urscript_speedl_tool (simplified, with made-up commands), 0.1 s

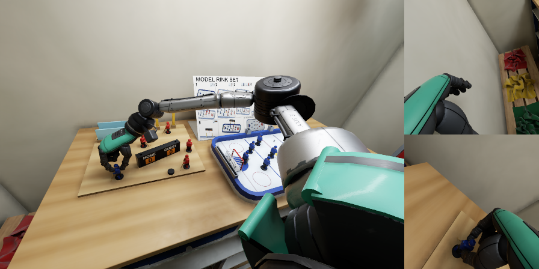R -234 385 340, -11 99 -5, -90 -12 -42, 6, tips 15 31 124, 16 60 126, 6 43 74, -10 40 66, -21 39 59. L -504 206 -245, 0 100 0, 71 0 -70, 96, tips 15 12 123, 21 -106 124, 4 -106 125, -13 -107 122, -28 -104 102. Base. Head -46 29. Camera 439, 6 56 83, 99 -10 0

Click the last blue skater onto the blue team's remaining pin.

right: speedl(in_tool([-0.001, 0.004, -0.024, 0.00, 0.00, 0.00]), a=5)
right: rq_move(250)
right: set_thumb([0.000, 0.000, 0.000])
right: set_index([0.000, 0.000, 0.000])
right: set_middle([0.000, 0.000, 0.000])
right: set_ring([0.000, 0.000, 0.000])
right: set_little([0.000, 0.000, 0.000])
left: speedl(in_tool([0.000, 0.000, 0.000, 0.00, 0.00, 0.00]), a=5)
left: rq_move(0)
left: set_thumb([0.000, 0.000, 0.000])
left: set_index([0.000, 0.000, 0.000])
left: set_middle([0.000, 0.000, 0.000])
left: set_ring([0.000, 0.000, 0.000])
left: set_little([0.000, 0.000, 0.000])
set_base([0.000, 0.000, 0.00])
set_head([0.00, 0.00])
